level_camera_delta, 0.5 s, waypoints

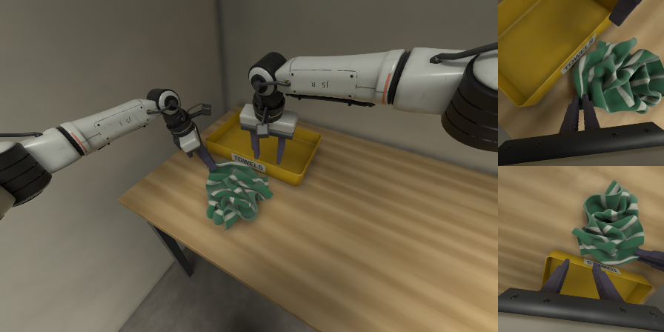R 57 389 432, 7 98 20, -94 0 34, 57. L -126 468 477, 32 94 10, 34 -2 -94, 11. Base. Head 6 45. Camera 1317, 0 70 71, 100 0 0

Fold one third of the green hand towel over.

R501500499500502500500 L460480500500520505495 B500500500
